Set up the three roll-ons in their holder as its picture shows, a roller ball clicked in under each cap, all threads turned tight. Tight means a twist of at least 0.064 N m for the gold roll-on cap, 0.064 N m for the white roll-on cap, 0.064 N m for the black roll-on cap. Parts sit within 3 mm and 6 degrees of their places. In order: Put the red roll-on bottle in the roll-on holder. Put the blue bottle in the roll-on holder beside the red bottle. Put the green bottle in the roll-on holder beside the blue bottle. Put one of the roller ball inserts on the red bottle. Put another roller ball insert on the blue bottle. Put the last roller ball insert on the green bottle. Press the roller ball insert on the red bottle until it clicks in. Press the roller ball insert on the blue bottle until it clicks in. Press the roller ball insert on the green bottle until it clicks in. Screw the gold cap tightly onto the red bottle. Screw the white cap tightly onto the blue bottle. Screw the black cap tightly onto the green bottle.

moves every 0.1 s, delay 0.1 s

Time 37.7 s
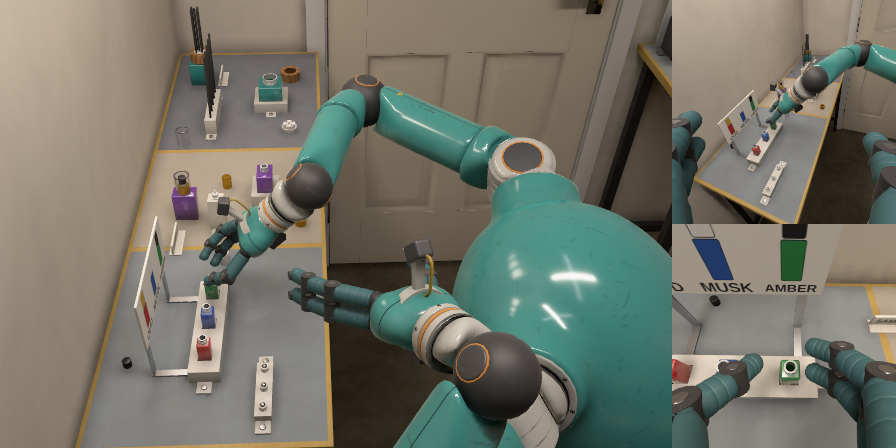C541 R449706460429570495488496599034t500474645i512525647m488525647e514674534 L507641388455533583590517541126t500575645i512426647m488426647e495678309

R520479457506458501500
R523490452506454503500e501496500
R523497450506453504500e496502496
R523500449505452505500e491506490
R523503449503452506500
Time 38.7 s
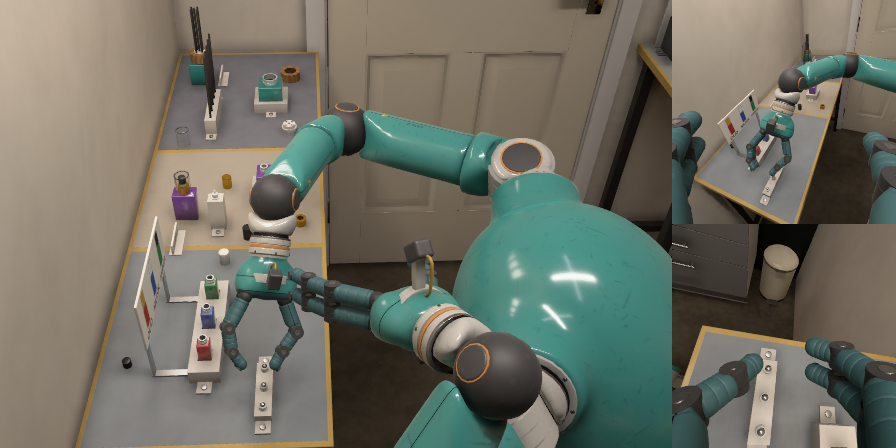C541 R473707410494569428406471481034t500474645i512525647m488525647e505681521 L507641388455533583589517541126t500575645i512426647m488426647e495678309

R502533495500491503500
R501519499500497501500
hold
hold
hold
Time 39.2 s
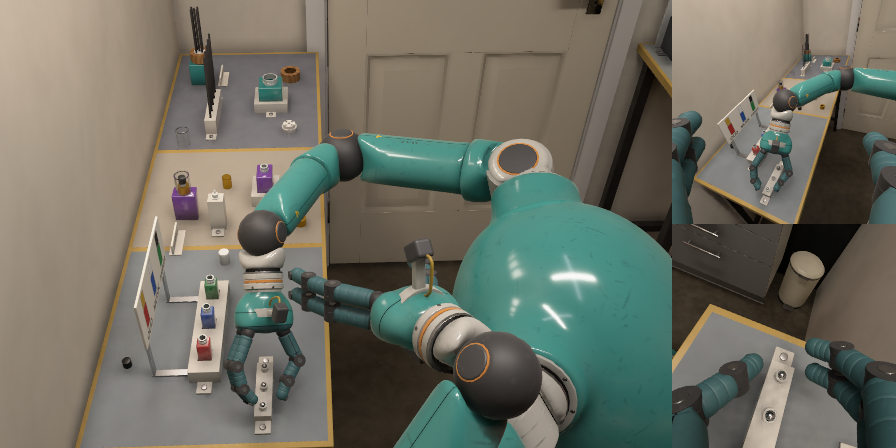C541 R474719407502568427411469468034t500474645i512525647m488525647e504692516 L507641388455533583590517541126t500575645i512426647m488426647e495678309

R499506501t500505500i500494499m500494499
R498513501500500501500
R498515500i500494500m500494500
R499512500t500503499i500497499m500497499
R500507500t500515495i500489497m500489497
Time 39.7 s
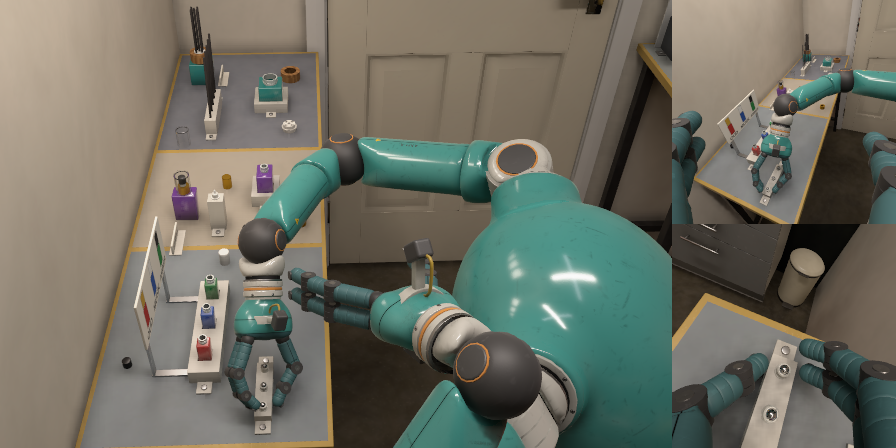C541 R473725408502568427411468468023t500479645i512519647m488519646e505695516 L507641388455533583590517541126t500575645i512426647m488426647e495678309

Rt500505499i500496499m500496499
Rt500513495i500490497m500490497
Rt500493503i500504502m500504502
Rt500498503i500500502m500500502
Rt500493503i500500502m500504502
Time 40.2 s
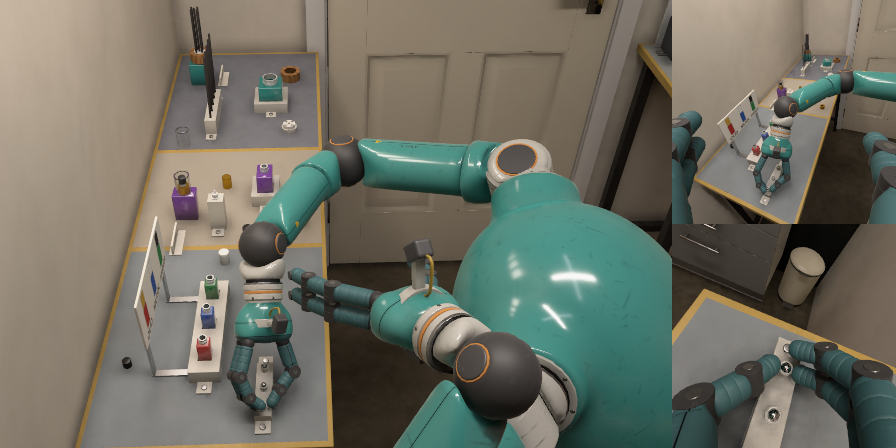C541 R473725408502568427411468468013t500485644i512514646m488515646e505696516 L507641388455533583590517541126t500575645i512426647m488426647e495678309

Ri500497501
Ri500495500
Ri500495500
Ri500495500
Ri500495500
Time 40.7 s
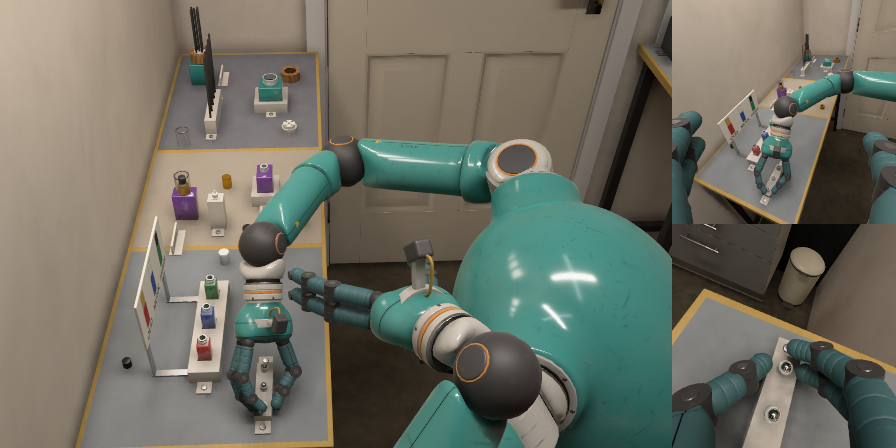C541 R473725408502568427411468468014t500482645i512510647m488517647e505696516 L507641388455533583590517541126t500575645i512426647m488426647e495678309

Ri500497500m500499500
Rt500503499i500498499m500497499
Rt500503500i500497500m500496500
Rt500504500i500498500m500495500
Rt500503500m500496500
Rt500504500m500495500
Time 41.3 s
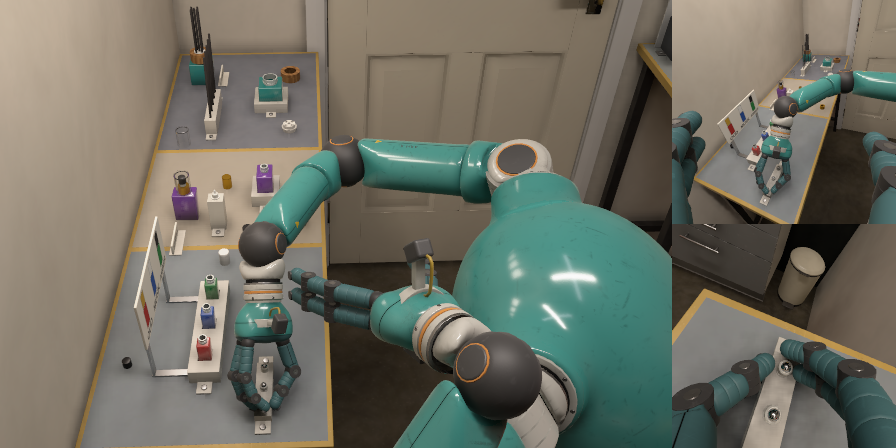C541 R473725408502568427411468468008t500484645i512505647m488514647e505696516 L507641388455533583590517541126t500575645i512426647m488426647e495678309

Rt500504501m500499500
hold
Rt500499500m500498499
Rt500502498i500497499m500495498
Rt500503498m500494498
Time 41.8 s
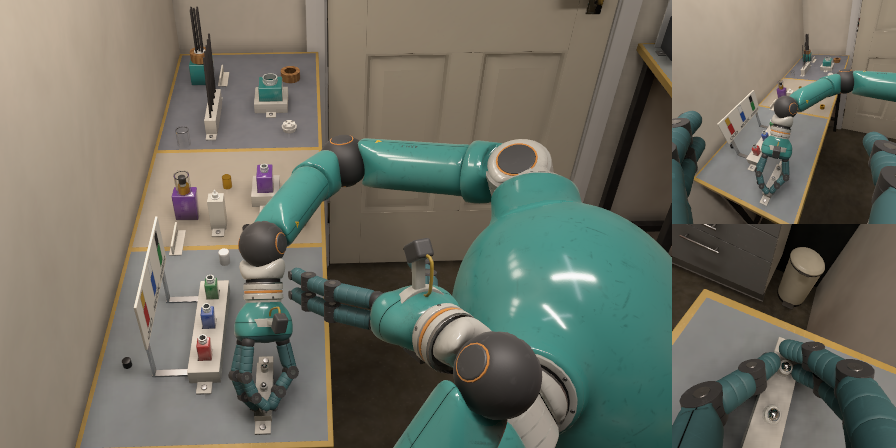C541 R473725408502568427411468468004t500488646i512504647m488513647e505695516 L507641388455533583590517541126t500575645i512426647m488426647e495678309

hold
Rt500502499
hold
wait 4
R500499500
R500498500
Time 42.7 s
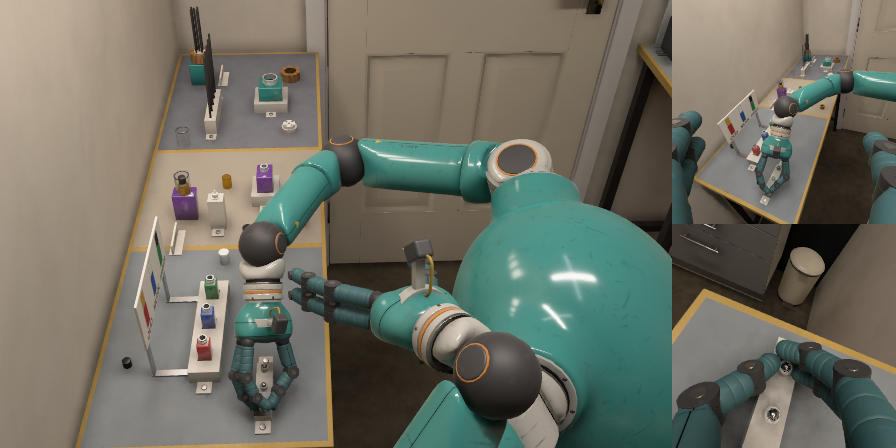C541 R473725408501568427411468468002t500488645i512502646m488513647e505695516 L507641388455533583590517541126t500575645i512426647m488426647e495678309

R500497500
R500495500m500496499
R500493500500501500500
R497489502500502500500
R493483506500506500500t500501500
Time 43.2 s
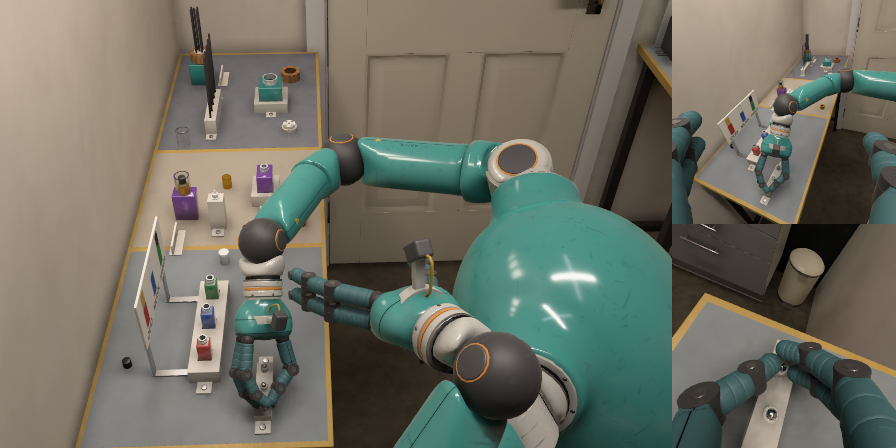C541 R473723408501568427411468468000t500490644i512502646m488509646e504694516 L507641388455533583590517541126t500575645i512426647m488426647e495678309

R484476512500517500500e503477513
R477471518500527500500t500502502i500502501m500496501
R472468523500534500500
R469467524500538500500t500503501m500496500
R467469524500538500500t500501499m500498499
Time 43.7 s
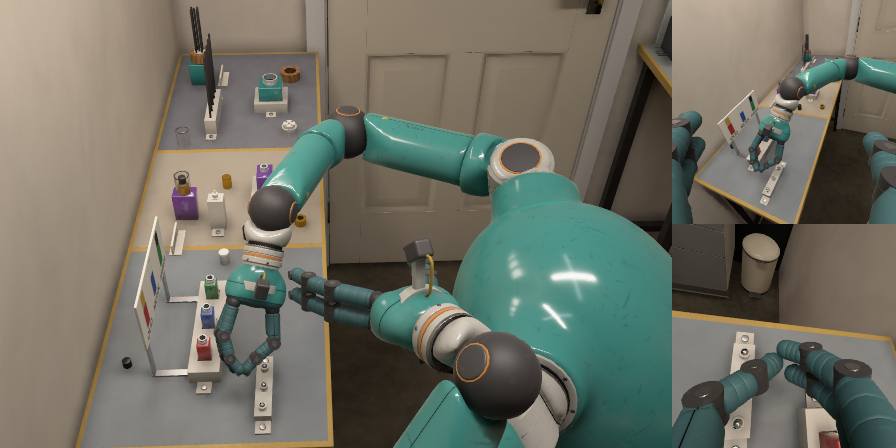C541 R463710415474568432405468503000t500491646i512503646m488507647e506682523 L507641388455533583590517541126t500575645i512426647m488426647e495678309

R468476523500534500500t500505497i500497498m500496498
R481488514500520500500t500504498
R494498504
R499501500500501500500t500502500i500499500m500499500
hold
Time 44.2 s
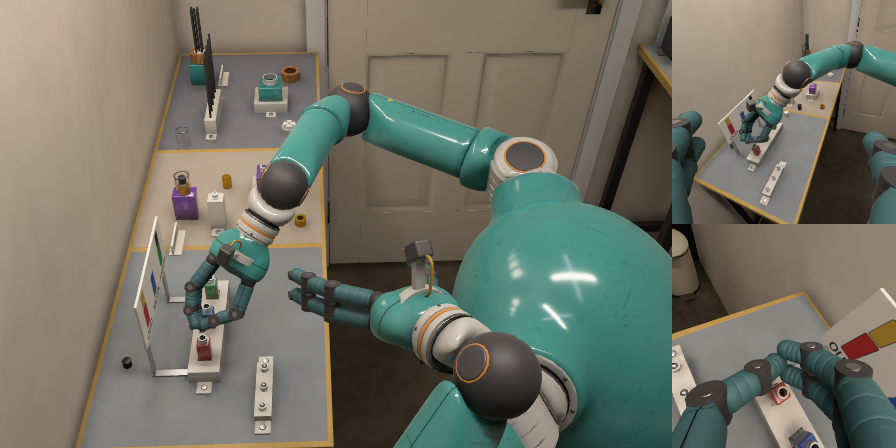C541 R450699425447568450417468545000t500494645i512503646m488503646e507672523 L507641388455533583590517541126t500575645i512426647m488426647e495678309

hold
R510505492500492500500t500501499
R522510484500483500500t500497500i500503500m500504500
R531515478500471500500t500491500i500511500m500510500
R536520473500460499500t500488500i500514500m500514500
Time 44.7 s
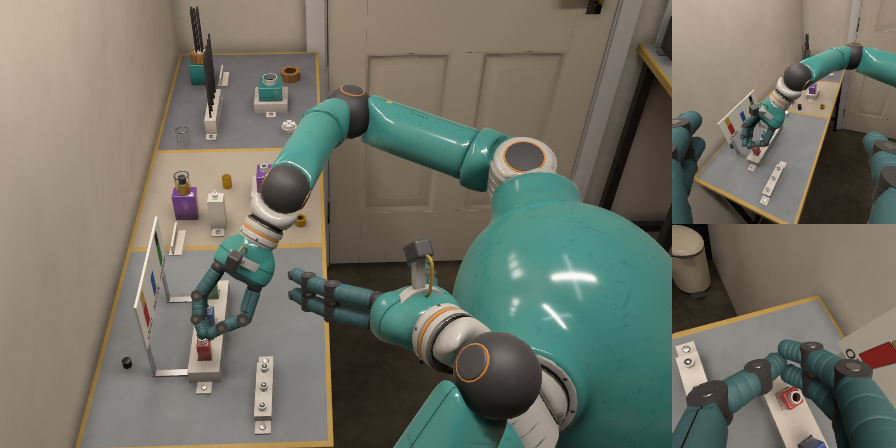C541 R455702421453568444412468535000t500493645i512504646m488504646e507674523 L507641388455533583590517541126t500575645i512426647m488426647e495678309

R535524472499456499500i500512500
R531527474499458500500
R521528483499472500500
R511526492500488500500
R504516498500496501500
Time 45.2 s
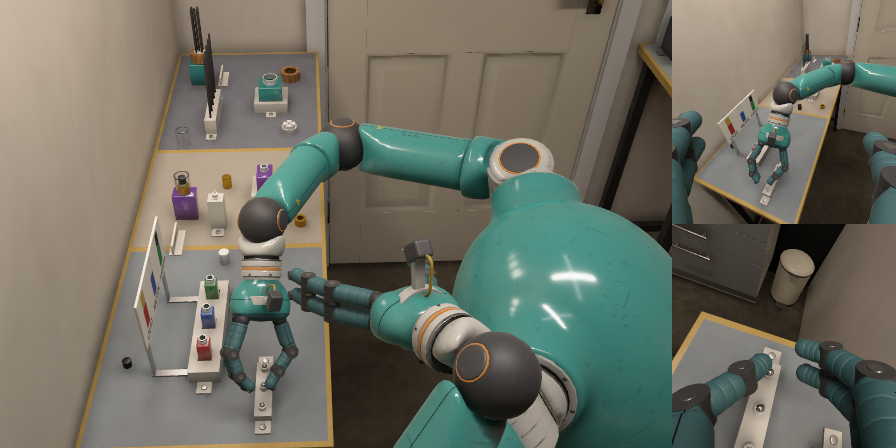C541 R472715408500568427410469471019t500481645i512517646m488518646e504688517 L507641388455533583590517541126t500575645i512426647m488426647e495678309

hold
R500500500500500500500
hold
R500501500
R499506501
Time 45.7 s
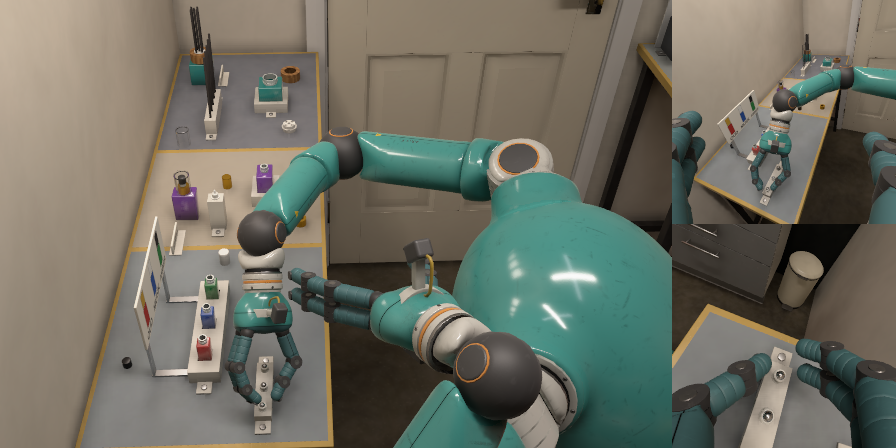C541 R473719407502568427411468468020t500481645i512518646m488518646e504691516 L507641388455533583590517541126t500575645i512426647m488426647e495678309

R498512501
R499514501
R500512500
R500506500
R500502500
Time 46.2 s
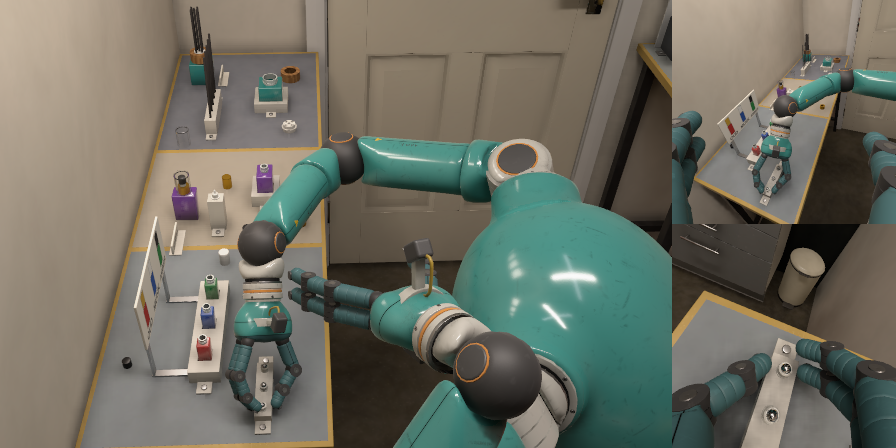C541 R473725407502568427411468468020t500481645i512518646m488518646e504694516 L507641388455533583590517541126t500575645i512426647m488426647e495678309

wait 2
Rt500504500i500496500m500496500
R499501500
Ri500496500m500496500
R500501500t500504500i500495500m500496500
Rm500496500
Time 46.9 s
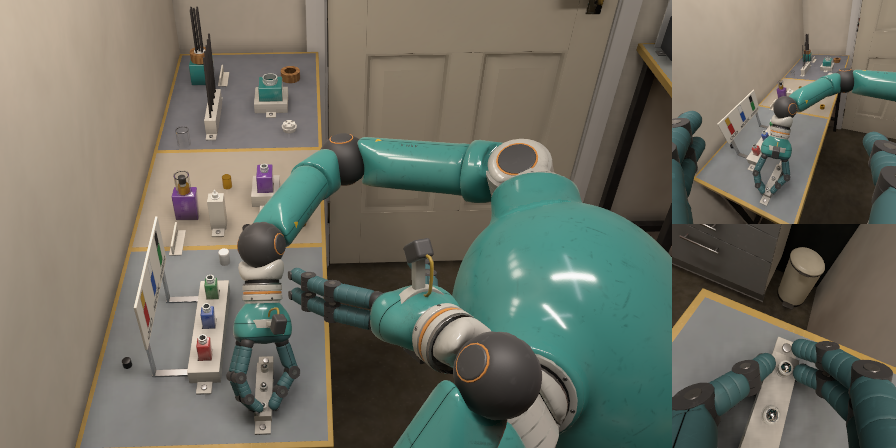C541 R473725407502568427411468468012t500485645i512513646m488514646e504695516 L507641388455533583590517541126t500575645i512426647m488426647e495678309

Rt500504500i500495500m500496500
Rt500504500i500495500m500501500
Ri500495500
Rt500499500i500495500
Rt500501499i500499499m500497499
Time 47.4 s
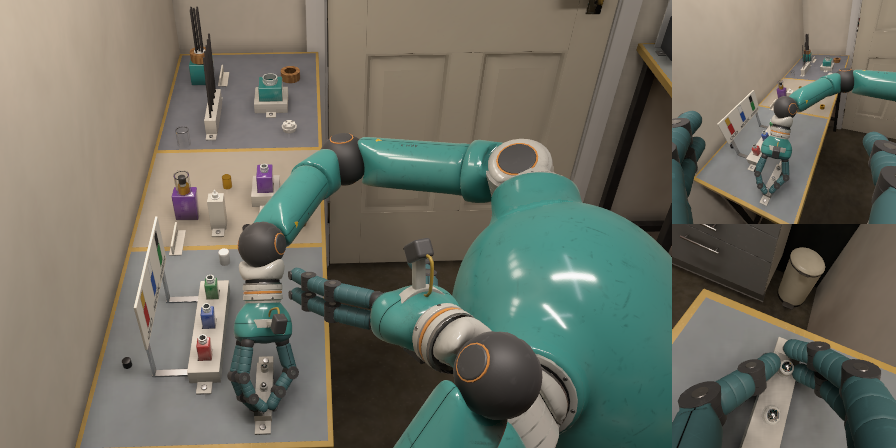C541 R473725407502568427411468468005t500489645i512507647m488514647e504695516 L507641388455533583590517541126t500575645i512426647m488426647e495678309

Rt500503499i500499499m500495499
R500500500t500504499
R500499500
R500498500t500503499
R499497500
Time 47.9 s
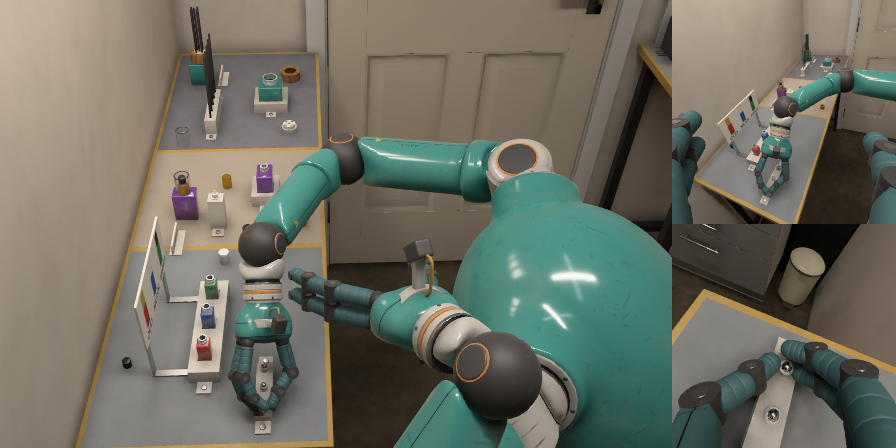C541 R473725407502568427411468468004t500489645i512506646m488513647e504695516 L507641388455533583590517541126t500575645i512426647m488426647e495678309

R499495500
R499493500500501500500
R497488502500502500500
R493483505500506500500
R485477512500516500500
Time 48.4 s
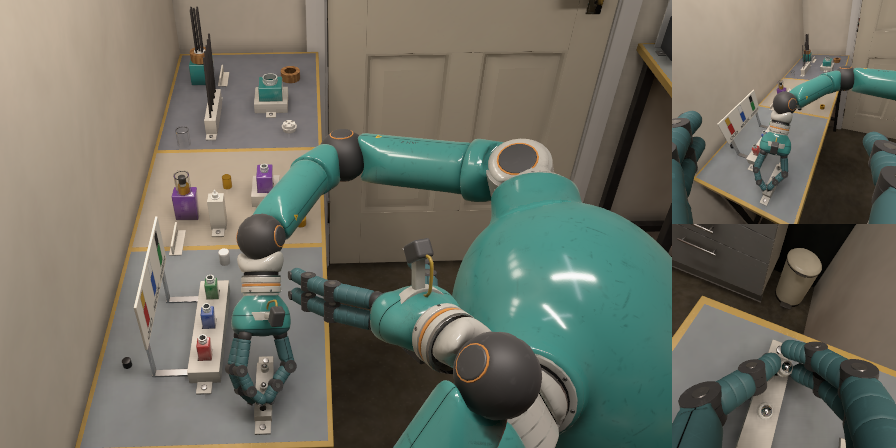C541 R471719409498568427409468472003t500489645i512506646m488513647e504691517 L507641388455533583590517541126t500575645i512426647m488426647e495678309

R478472519501527500500
R472468523501535500500
R469467524500538500500
R467469524500538500500
R468477523500534500500
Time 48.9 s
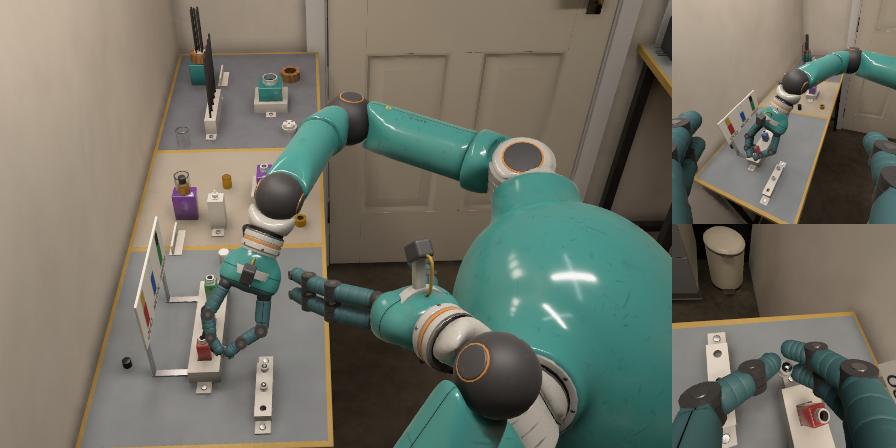C541 R455703421456569442410468530003t500489645i512506646m488513647e507674524 L507641388455533583590517541126t500575645i512426647m488426647e495678309

R478496517500522500500
R489513509500510500500
R496514503
hold
hold
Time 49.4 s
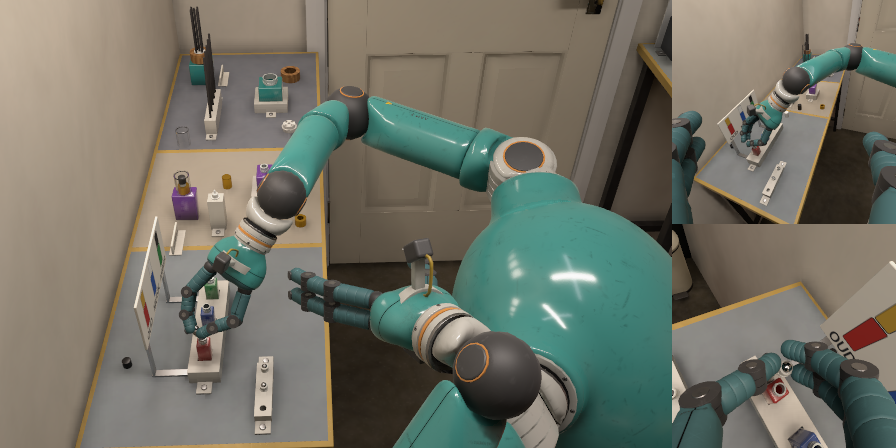C541 R448704426445568452418468548003t500489645i512506646m488513647e507674523 L507641388455533583590517541126t500575645i512426647m488426647e495678309

hold
R501505506
R502509511501500500500
R502512509
R502512504501500500500e502501503
R501510502e501501502
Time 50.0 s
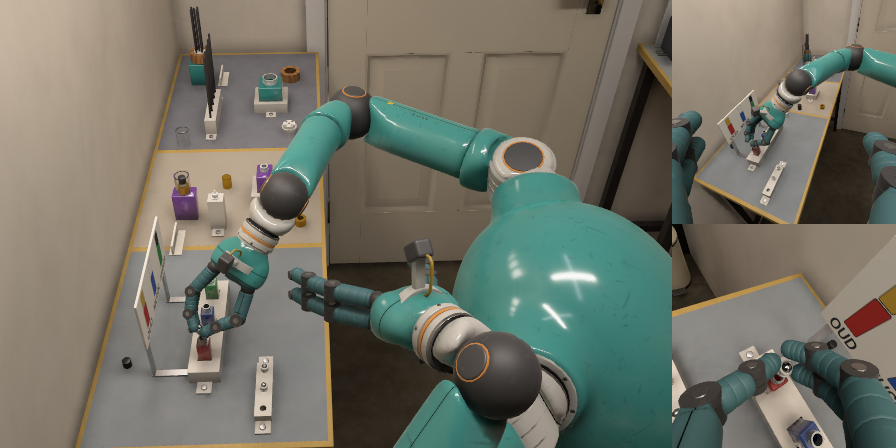C541 R449707429445569453418467548003t500489645i512506646m488513647e508676526 L507641388455533583590517541126t500575645i512426647m488426647e495678309

R500506500
R500505500
hold
hold
hold
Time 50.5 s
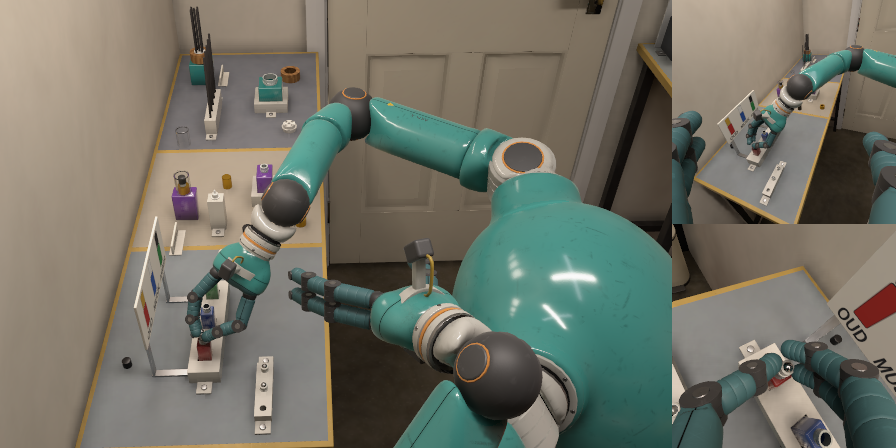C541 R449711430445569453419467548003t500490645i512506646m488513647e508677526 L507641388455533583590517541126t500575645i512426647m488426647e495678309

hold
R500501500t500501500
R500502500m500499500
Rt500499500i500501500m500501500
Rt500498500i500503500m500503500
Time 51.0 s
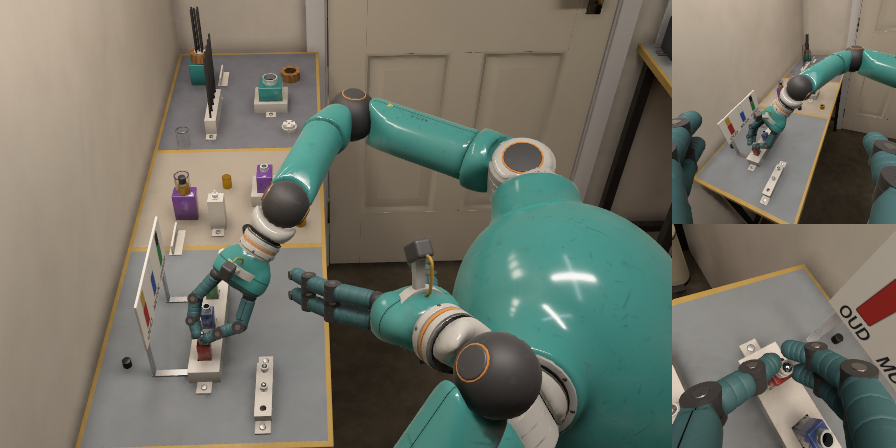C541 R449711430445569453419467548003t500489645i512506646m488513647e508677526 L507641388455533583590517541126t500575645i512426647m488426647e495678309

Rt500496500i500504500m500504500
Rt500495500i500505500m500505500
Rt500494500i500509501
Ri500508501m500501500
Rt500497500
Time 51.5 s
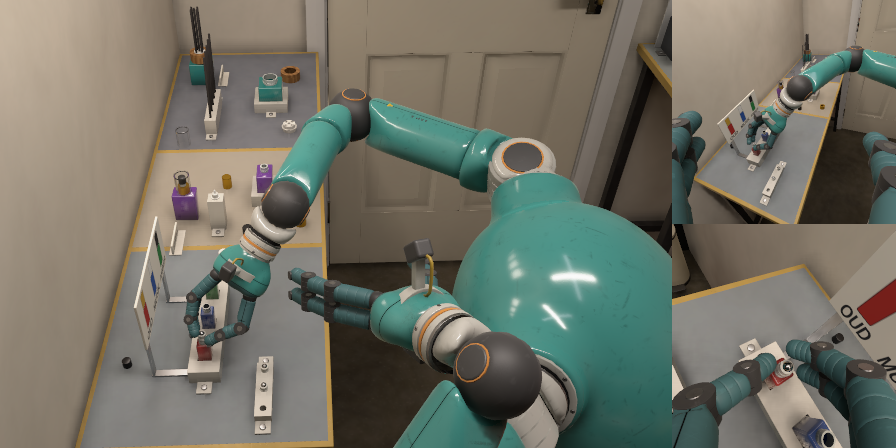C541 R449711430445569453418467548014t500484645i512511646m488518647e508677526 L507641388455533583590517541126t500575645i512426647m488426647e495678309

R500498500500499500500i500504500
R502488499500497500500
R507478496500494500500
R520478489500482500500
R533484482499470499500
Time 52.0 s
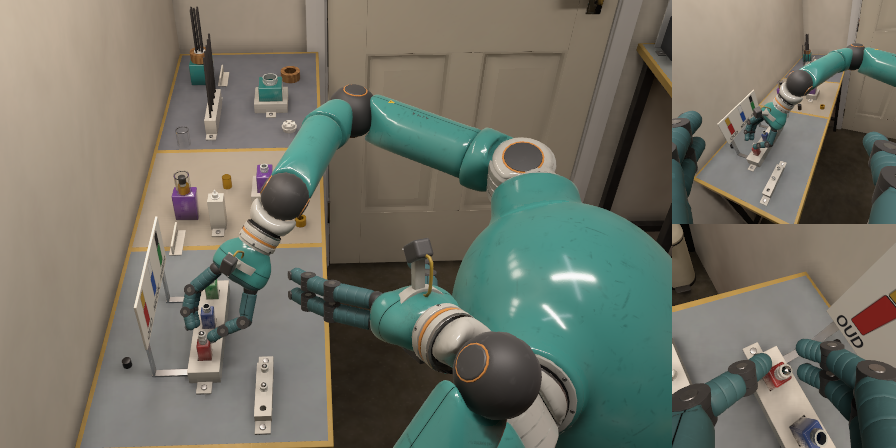C541 R451707429447569451416467544020t500481645i512518646m488518647e509674526 L507641388455533583590517541126t500575645i512426647m488426647e495678309

R539495479499464499500
R539507479499462499500
R531523482498463499500
R521535487498467500500
R511535494499479500500
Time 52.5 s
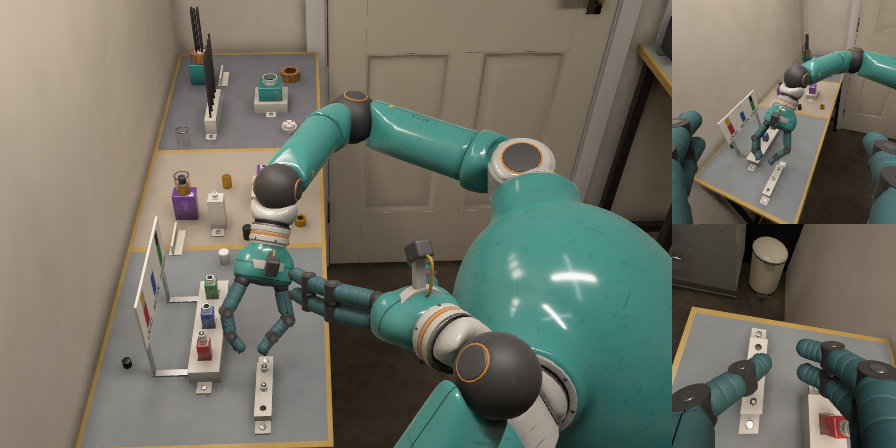C541 R470707418488569428406469486020t500481645i512518646m488518647e508681526 L507641388455533583590517541126t500575645i512426647m488426647e495678309

R504528498500492500500
R501516500500498500500
hold
hold
R499507500
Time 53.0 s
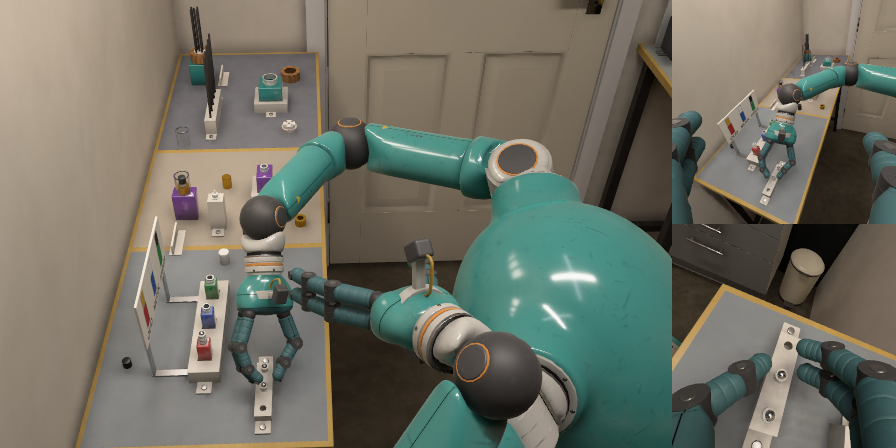C541 R473719416502568427411468468020t500481645i512518646m488518647e507691524 L507641388455533583590517541126t500575645i512426647m488426647e495678309

R498513501501500501500
R498514501
R499512500500500500500
R500508500
hold
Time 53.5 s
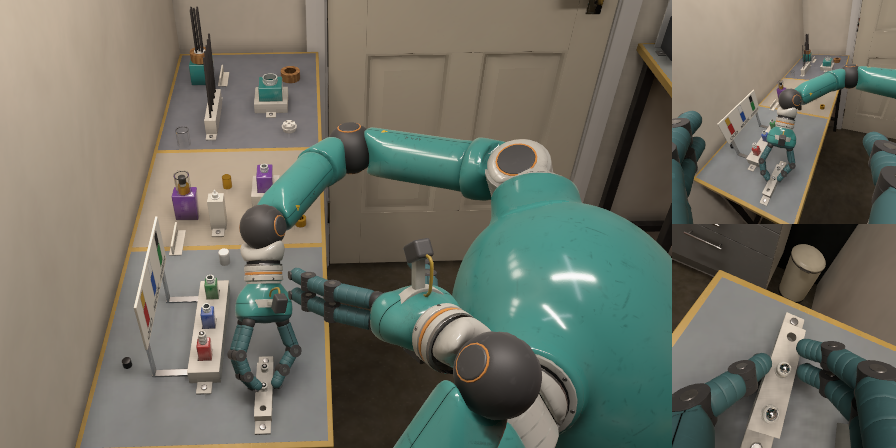C541 R473725416502568427411468468020t500481645i512518646m488518647e508694523 L507641388455533583590517541126t500575645i512426647m488426647e495678309

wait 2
Rt500504500i500496500m500494499
R501500500
Rt500504500i500496500
Rt500504500i500496500m500501500
Rt500504500i500496500m500501500
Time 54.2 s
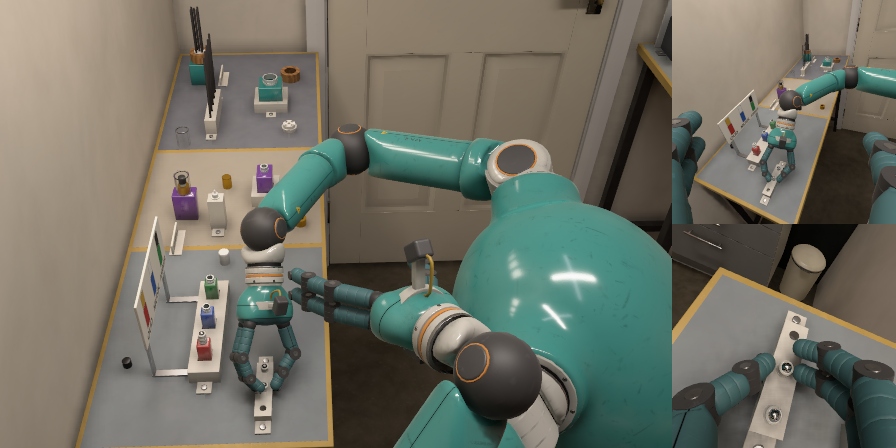C541 R473725417502568427411468468013t500485645i512515646m488514647e508694524 L507641388455533583590517541126t500575645i512426647m488426647e495678309

Rt500504500i500496500
Rt500505500i500495500
Rt500505500i500495500
Rt500505500i500495500
Rt500503500i500495500
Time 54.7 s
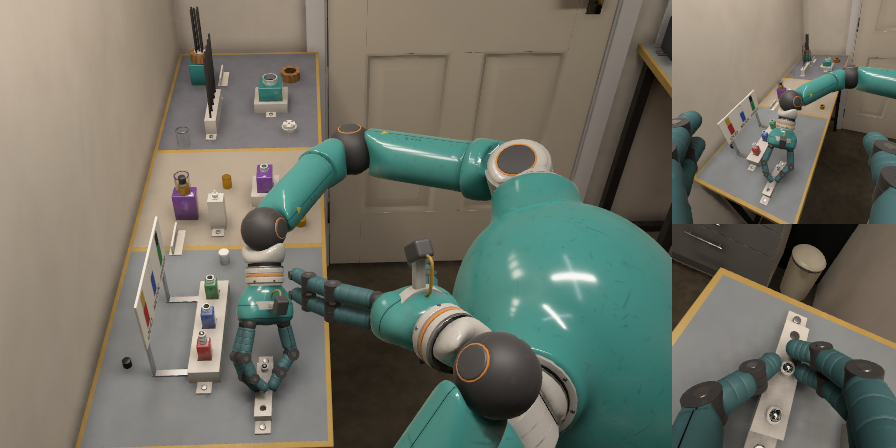C541 R473725417502568427411468468005t500490645i512509646m488516647e508694524 L507641388455533583590517541126t500575645i512426647m488426647e495678309

Rt500502498i500499499m500497499
Rt500504498i500499499m500496499
hold
Rt500505498i500499499m500496499
Rm500495499
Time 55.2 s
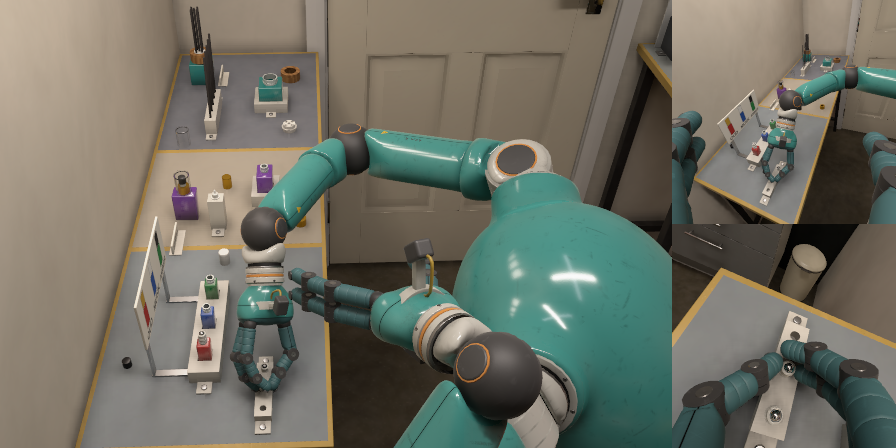C541 R473725417502568427411468468003t500491645i512505646m488515647e508694524 L507641388455533583590517541126t500575645i512426647m488426647e495678309

Ri500499500
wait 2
R499500500
R499499500
R499498500
R499497500
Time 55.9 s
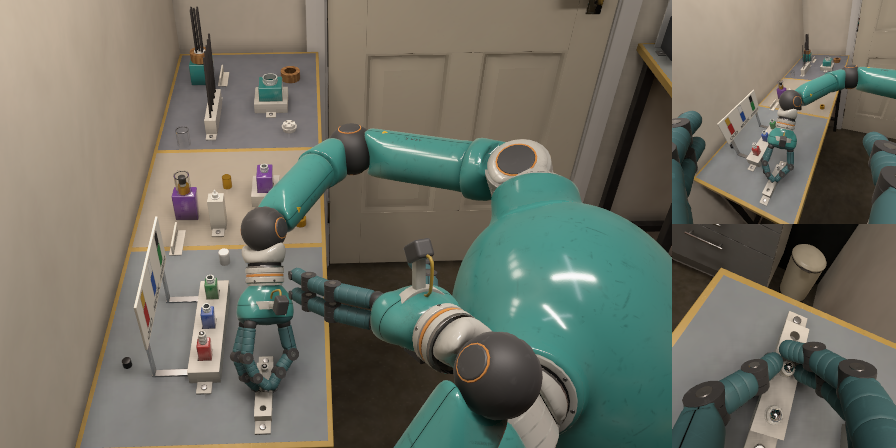C541 R473725417502568427411468468002t500491646i512504645m488515647e508694524 L507641388455533583590517541126t500575645i512426647m488426647e495678309

R499495500
R498492500
R496487503500503500500t500503499i500501500m500497499
R492481509500507500500
R484473519500517500500e508477517
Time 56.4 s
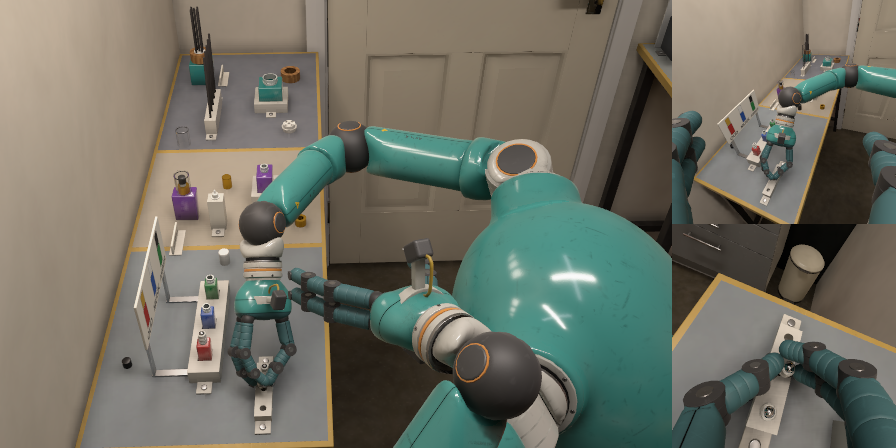C541 R472722417500568427410468470001t500491645i512504645m488515647e508692524 L507641388455533583590517541126t500575645i512426647m488426647e495678309

R476469527500528500500e513467524
R471466531500535500500
R469466532500537500500
R467470534500536500500
R469479533500533500500
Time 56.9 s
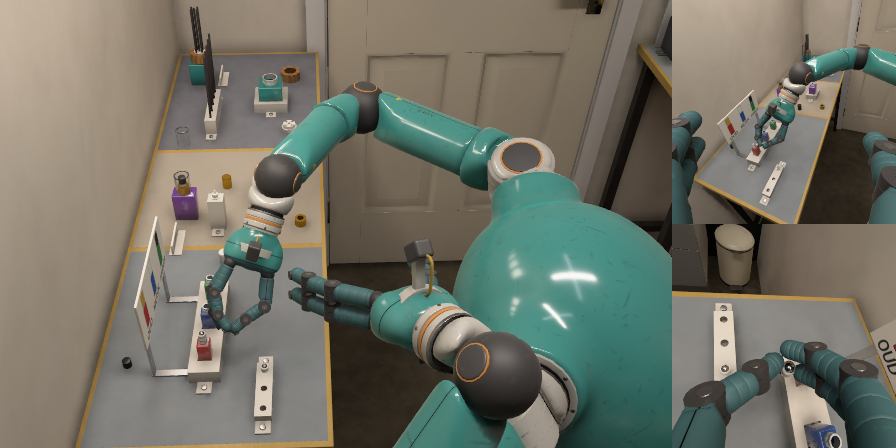C541 R458705432464568436407468518002t500491645i512505645m488515647e514676534 L507641388455533583590517541126t500575645i512426647m488426647e495678309

R478499523500522500500
R489516511500510500500
R496516504
hold
hold
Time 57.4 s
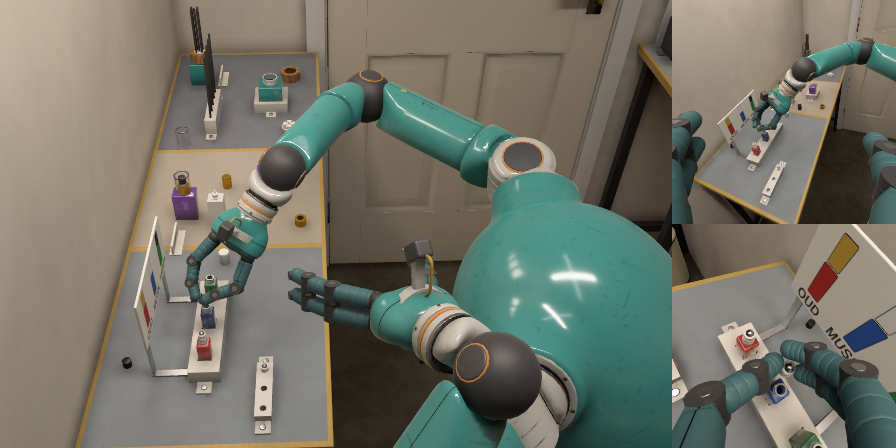C541 R448704443445568452418468548002t500491645i512505646m488515647e515673536 L507641388455533583590517541126t500575645i512426647m488426647e495678309

hold
R502505505502500501500
R504509509503500502500
R503511508503500502500
R502512504502500502500
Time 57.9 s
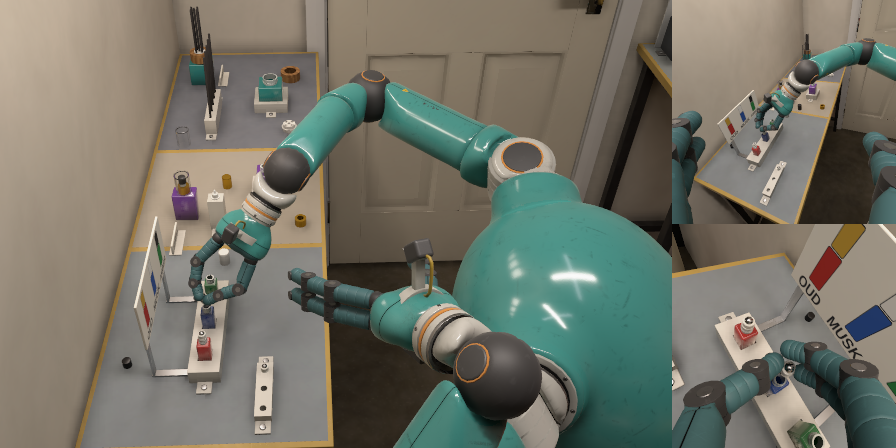C541 R449707445444568454419465547002t500491645i512505646m488515647e516674537 L507641388455533583590517541126t500575645i512426647m488426647e495678309

R501510502501500501500
R500507500
R500504500
hold
hold
